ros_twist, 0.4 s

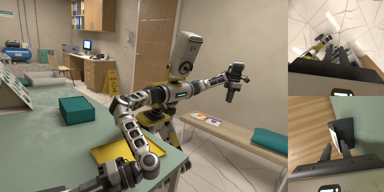R 386 -746 82, -28 -92 -28, 8 27 -96, 30. L 330 189 193, 1 0 -100, 71 -70 1, 20. Base. Camera 708 -829 476, -72 62 -31, 62 78 10

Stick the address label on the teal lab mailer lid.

right_twist: {linear: {x: -0.001, y: -0.002, z: 0.004}, angular: {x: 0.00, y: 0.00, z: 0.00}}
right_gripper: {position: 0.000}
left_twist: {linear: {x: 0.000, y: 0.000, z: 0.000}, angular: {x: 0.00, y: 0.00, z: 0.00}}
left_gripper: {position: 0.020}
cmd_vel: {linear: {x: 0.000, y: 0.000}, angular: {z: 0.000}}
